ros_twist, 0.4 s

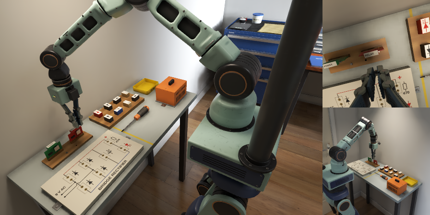R 580 193 121, 0 0 -100, 1 -100 0, 8. Base. Camera -75 551 655, 45 -67 -59, -85 -53 -4

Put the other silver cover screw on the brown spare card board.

twist: {linear: {x: 0.023, y: 0.071, z: -0.104}, angular: {x: 0.00, y: 0.00, z: 0.00}}
gripper: {position: 0.005}
cmd_vel: {linear: {x: 0.000, y: 0.000}, angular: {z: 0.000}}
